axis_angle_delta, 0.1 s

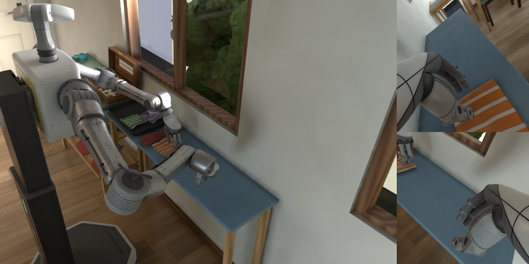R 437 -455 142, -8 25 -97, 95 31 0, 30, tips 15 27 134, 26 74 136, 7 74 135, -11 43 71. L 556 -62 53, -1 2 -100, -7 100 2, 37, tips 14 -24 135, 26 -77 135, 7 -77 135, -11 -43 71. Base. Camera -286 -1313 1137, 52 64 -56, 79 -62 3

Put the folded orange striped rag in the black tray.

right position: 0.0 0.0 0.0; rotation: 1.00 0.01 0.01 0.1; gripper: 3.0; thumb: 0.0 0.0 0.0; index: 0.0 0.0 0.0; middle: -0.1 0.1 0.1; ring: 0.0 0.0 0.0
left position: 0.0 -0.6 -1.6; rotation: -0.67 -0.75 0.04 0.4; thumb: 0.0 0.0 0.0; index: 0.0 0.0 0.0; ring: 0.0 0.0 0.0
base: 0.0 0.0 0.0
